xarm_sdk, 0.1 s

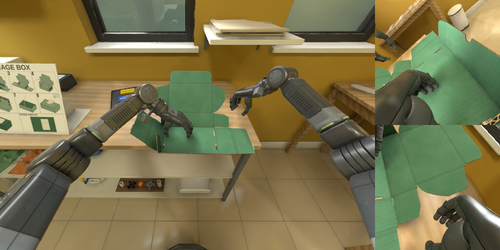R 676 -239 871, 0 0 -100, 76 65 0, 41, tips 15 19 124, 21 75 126, 4 75 125, -12 75 122, -27 75 109. L 569 44 817, 0 -1 -100, 3 100 -1, 79, tips 15 1 125, 21 -94 125, 4 -93 125, -12 -95 122, -28 -95 107. Base. Head 0 35. Camera 158 -1 1275, 72 0 -69, 0 -100 0
right.set_servo_cartesian([675.9, -239.5, 871.4, -180.0, 0.3, 130.5])
right.set_gripper_position(364)
right.move_thumb(15.3, 18.9, 124.3)
right.move_index(20.7, 74.8, 125.6)
right.move_middle(3.6, 75.3, 124.9)
right.move_ring(-12.4, 75.0, 121.7)
right.move_little(-27.5, 75.5, 109.0)
left.set_servo_cartesian([569.4, 44.0, 816.9, -179.4, 0.3, 178.1])
left.set_gripper_position(700)
left.move_thumb(14.9, 0.5, 124.6)
left.move_index(21.0, -93.9, 125.4)
left.move_middle(4.3, -93.0, 125.2)
left.move_ring(-12.3, -94.7, 121.8)
left.move_little(-28.2, -95.4, 106.8)
base.move(0.0, 0.0, 0.0)
head.move(0.1, 35.1)

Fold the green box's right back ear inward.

right.set_servo_cartesian([674.6, -228.3, 836.5, -180.0, 0.3, 130.7])
right.set_gripper_position(305)
right.move_thumb(15.3, 22.9, 123.8)
right.move_index(20.7, 71.5, 125.6)
right.move_middle(3.6, 72.2, 124.9)
right.move_ring(-12.4, 71.7, 121.7)
right.move_little(-27.5, 74.1, 109.1)
left.set_servo_cartesian([568.4, 45.0, 807.3, -180.0, -0.3, 178.1])
left.set_gripper_position(697)
left.move_thumb(15.9, -2.0, 124.4)
left.move_index(21.0, -94.3, 125.4)
left.move_middle(3.3, -98.3, 127.0)
left.move_ring(-12.6, -94.4, 121.7)
left.move_little(-28.7, -95.7, 106.7)
